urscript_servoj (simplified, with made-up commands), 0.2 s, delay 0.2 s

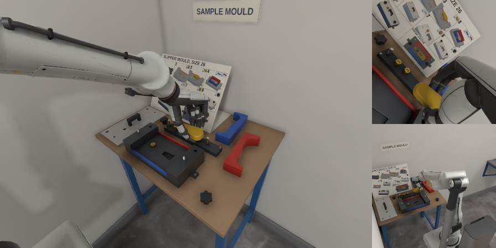R joints -6 -1 117 -23 29 -2, 617 42 121, 4 -18 -98, 99 16 1, 42, tips 21 35 176, 34 98 178, 9 99 177, -14 60 79, -31 60 72. Torso joints 386. Base. Camera 226 -292 525, 60 54 -59, 64 -77 -6
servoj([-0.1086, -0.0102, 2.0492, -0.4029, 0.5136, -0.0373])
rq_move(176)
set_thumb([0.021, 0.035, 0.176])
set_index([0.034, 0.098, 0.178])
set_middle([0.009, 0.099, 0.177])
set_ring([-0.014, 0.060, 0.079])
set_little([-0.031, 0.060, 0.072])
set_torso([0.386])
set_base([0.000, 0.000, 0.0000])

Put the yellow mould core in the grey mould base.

servoj([-0.2838, -0.1491, 2.2523, -0.6803, 0.5460, 0.3715])
rq_move(204)
set_thumb([0.023, 0.055, 0.171])
set_index([0.032, 0.087, 0.175])
set_middle([0.008, 0.089, 0.174])
